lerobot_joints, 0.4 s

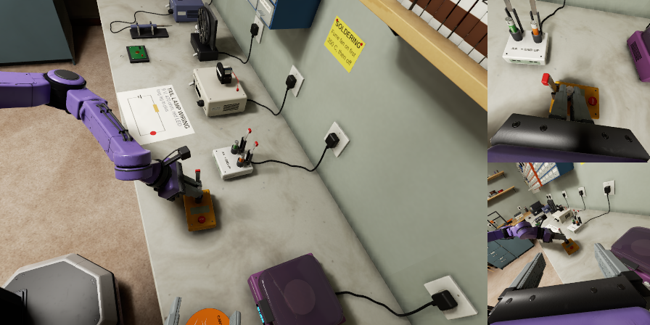R joints 153 96 29 108 -13 -62 138, 503 -300 255, 42 86 -30, 85 -49 -21, 94. L joints 62 28 105 104 -1 92 39, 588 27 89, 70 -10 -71, -14 -99 0, 12. Torso joints 713. Camera 448 -359 783, 35 50 -79, 91 -36 17
{"right_j1.pos": 152.8, "right_j2.pos": 96.0, "right_j3.pos": 28.8, "right_j4.pos": 107.8, "right_j5.pos": -12.7, "right_j6.pos": -61.6, "right_j7.pos": 137.6, "right_grip.pos": 100, "left_j1.pos": 62.2, "left_j2.pos": 27.8, "left_j3.pos": 104.7, "left_j4.pos": 104.2, "left_j5.pos": -1.4, "left_j6.pos": 91.7, "left_j7.pos": 39.3, "left_grip.pos": 13, "t1.pos": 713.2}

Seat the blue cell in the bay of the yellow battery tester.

{"right_j1.pos": 152.8, "right_j2.pos": 96.0, "right_j3.pos": 28.8, "right_j4.pos": 107.8, "right_j5.pos": -12.7, "right_j6.pos": -61.6, "right_j7.pos": 137.6, "right_grip.pos": 100, "left_j1.pos": 61.2, "left_j2.pos": 27.6, "left_j3.pos": 104.2, "left_j4.pos": 103.5, "left_j5.pos": -2.1, "left_j6.pos": 90.4, "left_j7.pos": 40.3, "left_grip.pos": 0, "t1.pos": 713.3}
